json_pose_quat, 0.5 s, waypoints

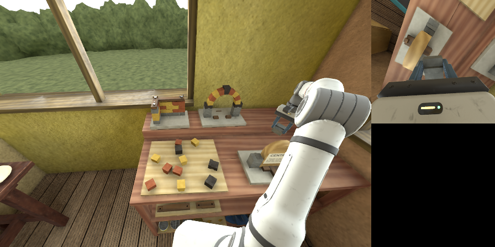R 605 -274 279, -4 10 -99, 70 71 4, 48. Base. Head 8 39. Camera 9 162 753, 77 10 -63, 13 -99 0
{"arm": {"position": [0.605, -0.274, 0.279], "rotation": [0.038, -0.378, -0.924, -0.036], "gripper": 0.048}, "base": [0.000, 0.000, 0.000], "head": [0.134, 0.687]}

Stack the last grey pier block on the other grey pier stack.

{"arm": {"position": [0.592, -0.416, 0.235], "rotation": [0.052, -0.541, -0.838, -0.050], "gripper": 0.040}}
